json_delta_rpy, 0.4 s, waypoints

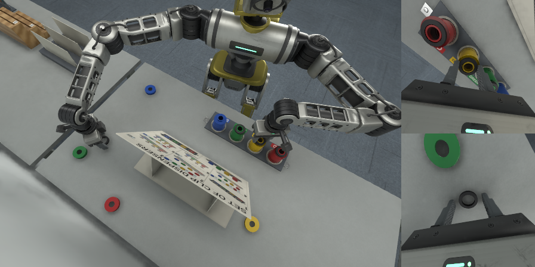R 506 -461 15, 0 0 -100, -76 -65 0, 62. L 332 158 88, 0 0 -100, 35 -94 0, 41. Base. Camera 669 -12 744, -40 -9 -91, -30 95 4

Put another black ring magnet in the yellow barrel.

{"right": {"rotation": {"roll": -0.4, "pitch": -0.3, "yaw": 0.0}, "grip": 0.20}, "left": {"position": {"x": -0.1, "y": -0.1, "z": -0.5}, "rotation": {"roll": 0.0, "pitch": -0.1, "yaw": -0.5}, "grip": 0.50}}
